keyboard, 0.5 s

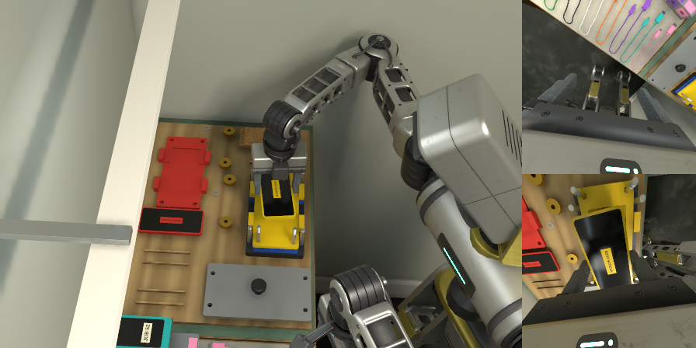R 79 1166 950, 0 100 0, 100 0 8, 70. L 164 1028 488, 0 100 0, -31 0 95, 110. Base. Camera 2103, 3 76 65, 100 -4 0

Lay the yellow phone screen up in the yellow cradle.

R> d5 f35 w3 e6 x10
